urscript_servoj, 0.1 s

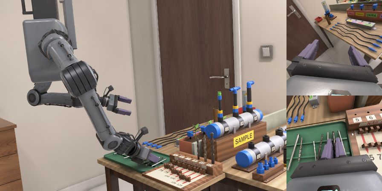R joints 40 70 -109 105 28 -7 -120, 404 -290 806, 70 43 -57, 53 -85 0, 13. L joints -37 18 -29 134 34 -21 143, 375 181 957, 94 -1 -35, -19 -85 -50, 94. Torso joints 480. Base. Camera 143 -1583 1294, 18 97 -15, 98 -19 -7
servoj([0.7033, 1.2174, -1.9028, 1.8291, 0.4939, -0.1297, -2.0962]) # right
rq_move(218) # right
servoj([-0.6472, 0.3219, -0.4998, 2.3335, 0.6020, -0.3605, 2.4944]) # left
rq_move(0) # left
set_torso([0.480])
set_base([0.000, 0.000, 0.0000])

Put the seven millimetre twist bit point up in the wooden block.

rq_move(254) # right
set_base([0.000, 0.000, 0.0002])
